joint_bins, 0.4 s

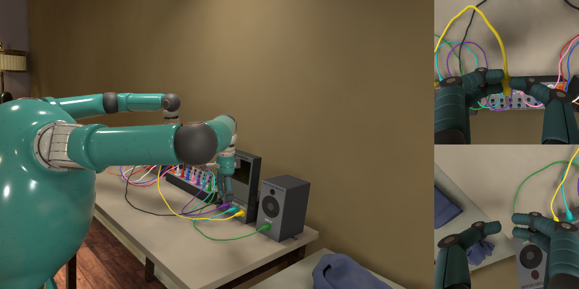R joints 83 86 -68 108 94 -87 -17, 442 -357 167, 10 -7 -99, 52 86 -1, 14, tips 0 -16 129, 12 15 131, -12 15 131. L joints 98 36 -68 85 89 -95 -24, 495 28 190, 11 1 -99, 7 100 2, 5, tips 0 12 128, 12 -11 130, -12 -11 130. Torso joints 485. Base. Camera -237 -1041 554, 66 72 -22, 75 -65 9

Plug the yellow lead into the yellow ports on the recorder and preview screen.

128 128 128 129 128 128 129 29 128 128 128 128 128 128 128 128 128 128 129 128 130 128 128 128 0 128 128 128 128 128 128 128 128 128 128 156 84 128
